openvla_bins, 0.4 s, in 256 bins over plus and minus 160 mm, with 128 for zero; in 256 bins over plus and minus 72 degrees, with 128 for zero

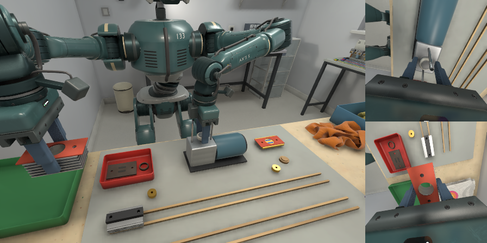R -235 63 328, 2 82 56, 23 55 -81, 49. L 63 43 563, 1 83 56, 23 54 -81, 43. Base. Camera 1279, 0 -83 -56

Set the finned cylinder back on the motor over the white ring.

136 125 132 128 128 128 79 128 102 110 128 128 128 99 128 128 128
